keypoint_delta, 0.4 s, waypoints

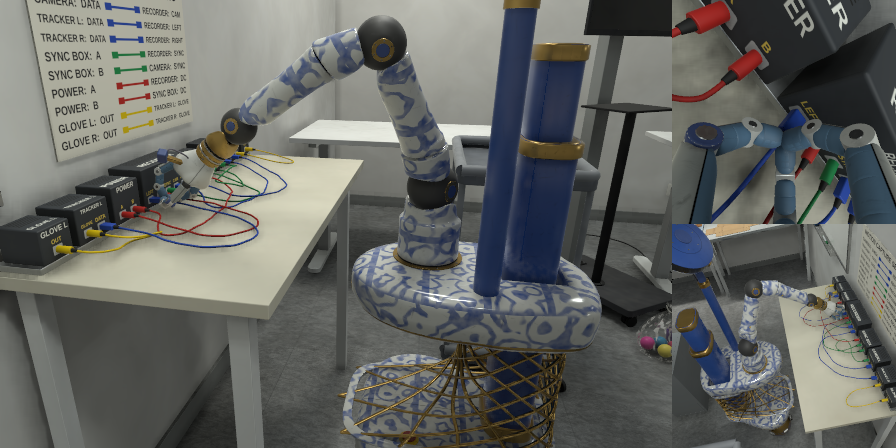R -383 324 1032, -74 66 12, -12 -30 95, 1, tips 0 -10 133, 5 3 131, -8 6 134. Base. Camera 1156, 0 35 94, 100 -1 0

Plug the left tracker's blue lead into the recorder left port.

R502500500506515450493484549t500476501i523513502m473514500 B500500500
